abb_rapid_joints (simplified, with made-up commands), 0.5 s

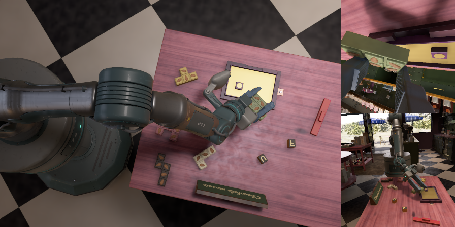R joints -12 54 99 -65 -39 29, 692 284 71, 46 68 -57, -83 55 -1, 48. Torso joints 249. Base. Camera 513 -49 1272, -5 16 -99, 96 28 -1
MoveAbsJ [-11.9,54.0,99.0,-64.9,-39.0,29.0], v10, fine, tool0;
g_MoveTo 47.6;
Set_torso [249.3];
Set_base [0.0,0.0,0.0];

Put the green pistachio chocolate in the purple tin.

MoveAbsJ [-9.8,58.6,86.8,-95.0,-49.2,42.6], v300, fine, tool0;
g_MoveTo 43.0;
Set_base [0.1,0.0,0.0];
